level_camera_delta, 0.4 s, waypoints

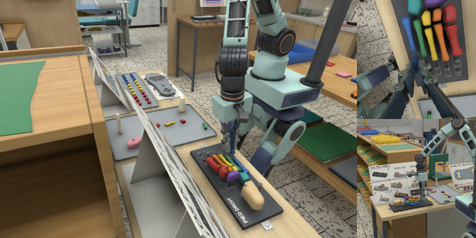R 178 461 558, 13 99 5, -91 14 -40, 11. Base. Camera 1389, 1 55 83, 100 -3 0

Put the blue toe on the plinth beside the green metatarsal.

R500514501500501501489 B500500500
